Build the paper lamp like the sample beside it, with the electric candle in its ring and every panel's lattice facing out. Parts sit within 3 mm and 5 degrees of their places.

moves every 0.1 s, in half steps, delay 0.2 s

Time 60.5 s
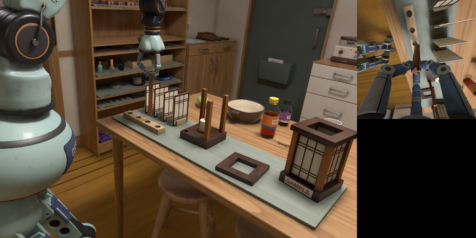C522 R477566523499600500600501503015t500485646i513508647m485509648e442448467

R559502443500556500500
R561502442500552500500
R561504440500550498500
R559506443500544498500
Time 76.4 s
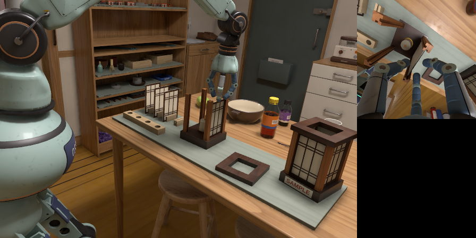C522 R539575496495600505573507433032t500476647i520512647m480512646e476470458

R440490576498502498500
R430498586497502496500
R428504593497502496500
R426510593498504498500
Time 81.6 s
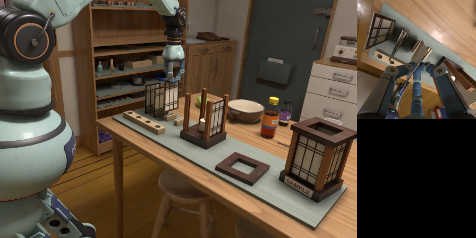C522 R496575548500600500575500434000t500491647i506505646m494505646e455469484

R521412483496446503500
R528418478496444503500
R535428472498442502500
R542436465498442502500
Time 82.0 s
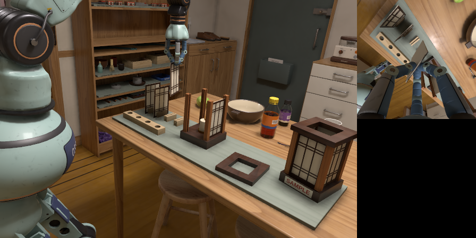C522 R498558546500600500592500460000t500491647i506505646m494505646e453462479

R551450459498440502500
R558464453498440502500
R565478448498442502500
R568488445498444502500
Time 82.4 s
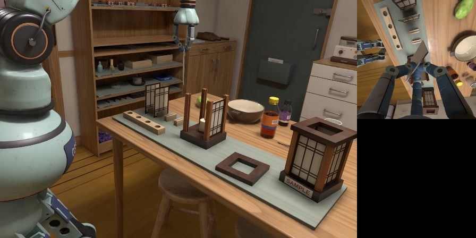C522 R508541538499600499600502508000t500491647i506505646m494505646e455460474

R572496442498444502500
R574500442498446502500
R570504442498452502500
R565506448498460502500
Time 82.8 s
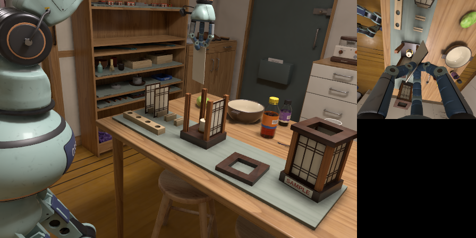C522 R521538528498600498589503545000t500491647i506505646m494505646e461462469

R547508461500474500500
R528512478500486500500
R511508492
hold
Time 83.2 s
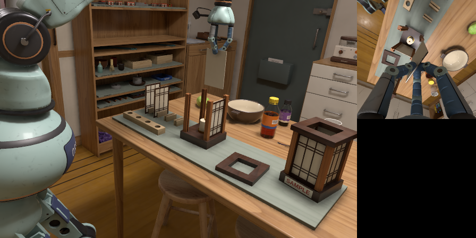C522 R536539516497600497569504572000t500491647i506505646m494505646e468467466

hold
R500500500
hold
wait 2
Ri489491492
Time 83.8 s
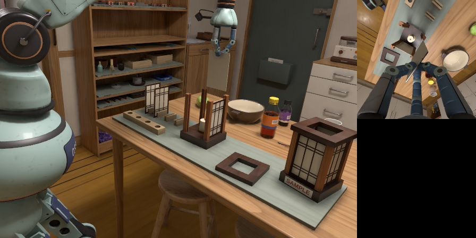C522 R538540515497600497567504574000t500491647i506505646m494505646e469468466

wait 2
R500504500500498502500
R502508500501498504500
R502512500503498504500
R500512500
R500510498
R500510500
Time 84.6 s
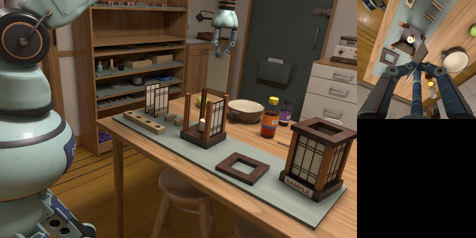C522 R538541515495600497566505575000t500491647i506505646m494505646e470469466

R500512500
R500514500
R500514500
R500516500
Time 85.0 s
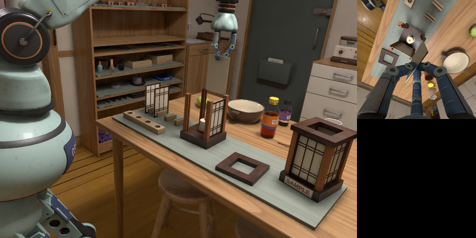C522 R538544515495600498566505575000t500491647i506505646m494505646e471469466

hold
hold
hold
R500512500
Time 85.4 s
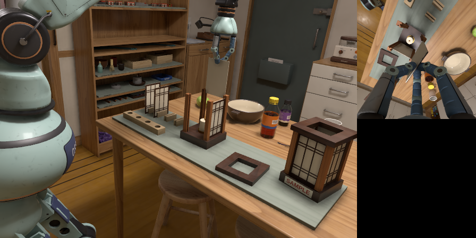C522 R538547515495600498566505575000t500491647i506505646m494505646e471470466

R500528500
R500548500
R500562500
R500574500
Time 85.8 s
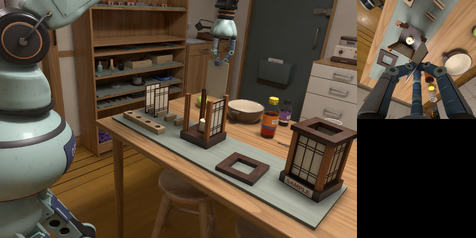C522 R538550515495600498566505575000t500491647i506505646m494505646e471470466

R500580500
R500578502
R500576500
R502564500
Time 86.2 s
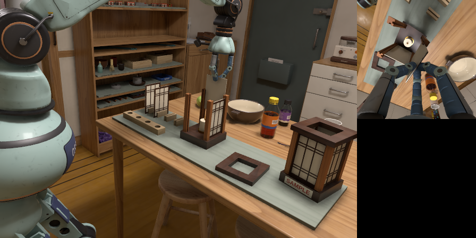C522 R538565515495600498566505575000t500491647i506505646m494505646e474475468

R500552500
R500536500
R500520500
R500508500
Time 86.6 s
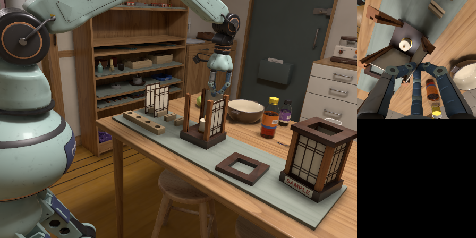C522 R538580515495600498566505575000t500491647i506505646m494505646e477481470

hold
hold
Rt500510495i492493495m509493494
Rt500503498i497498498m503498498
Rt500499500i501501500m499501500
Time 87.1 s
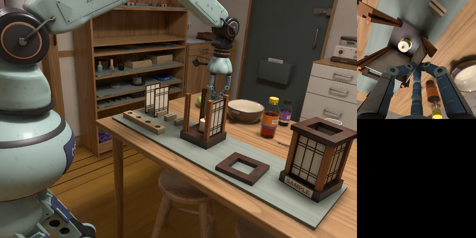C522 R538581515495600498566505575000t500491647i506505646m495505646e477482470

Rt500497500i503501500m497501500
Rt500495500i504502500m496502500
Rt500485499i512506500m487506500
Ri512506500m487506500
Rt500491500i510504501
